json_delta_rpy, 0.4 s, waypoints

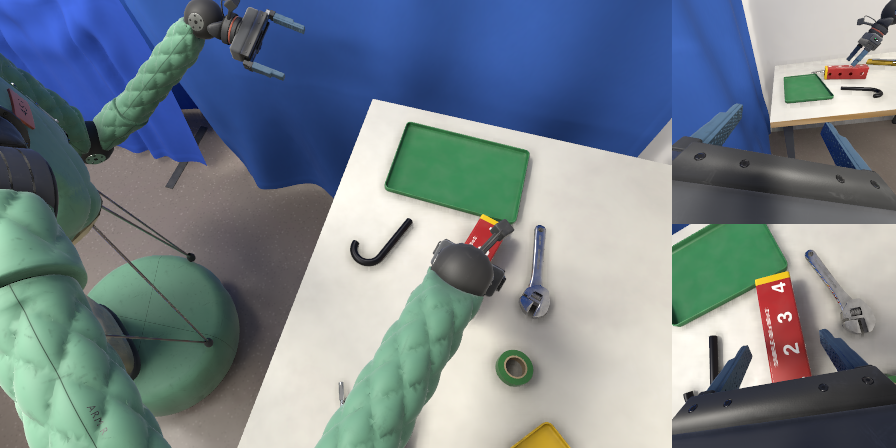R 639 -632 87, 52 16 -84, 31 -95 0, 95. L 666 -23 151, 52 -83 -19, -83 -45 -32, 110. Camera 239 -780 913, 27 40 -88, 79 -62 -3

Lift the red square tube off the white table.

{"right": {"position": {"x": 15.0, "y": 5.0, "z": -54.9}, "rotation": {"roll": 0.1, "pitch": 0.1, "yaw": 0.0}, "grip": 0.73}, "left": {"position": {"x": 0.1, "y": 0.1, "z": -0.1}, "rotation": {"roll": -0.1, "pitch": -0.1, "yaw": 0.0}}}
